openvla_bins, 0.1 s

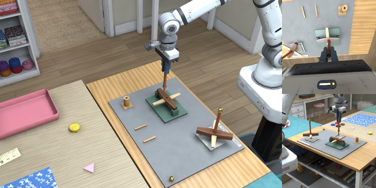R 106 -104 1321, 0 74 67, -49 -59 64, 11. Base. Camera 1953, 0 -74 -68

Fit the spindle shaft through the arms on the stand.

130 130 130 128 128 128 0 128 128 128
